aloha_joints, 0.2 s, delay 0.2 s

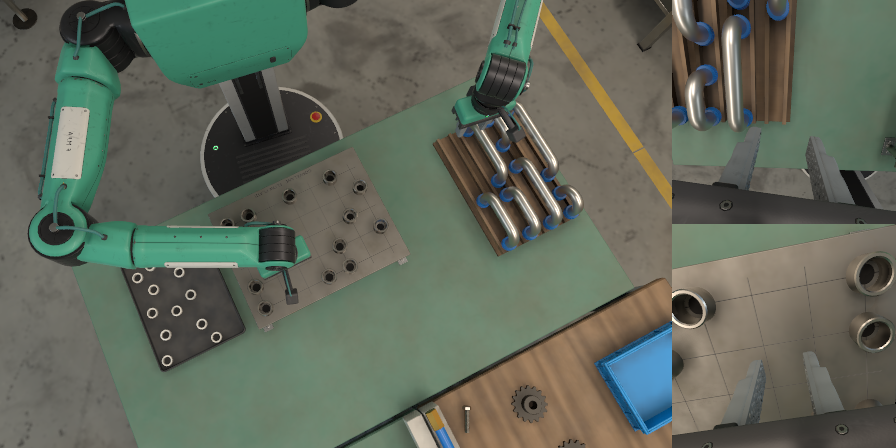R joints 91 22 -99 95 -90 82 -115, 579 -39 970, 0 -1 -100, 14 -99 1, 35. L joints 102 85 -92 121 96 -97 37, 434 442 1077, 0 0 -100, 0 -100 0, 42. Torso joints 666. Base. Camera 784 20 2081, -23 7 -97, 32 95 -1
[1.778, 1.476, -1.612, 2.119, 1.674, -1.700, 0.648, 0.38, 1.595, 0.388, -1.723, 1.661, -1.566, 1.432, -2.010, 0.32, 0.666, 0.000, 0.000, 0.000]

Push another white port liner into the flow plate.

[1.783, 1.475, -1.607, 2.116, 1.681, -1.709, 0.648, 0.38, 1.608, 0.555, -1.734, 1.626, -1.554, 1.433, -2.214, 0.32, 0.662, 0.000, 0.000, 0.000]
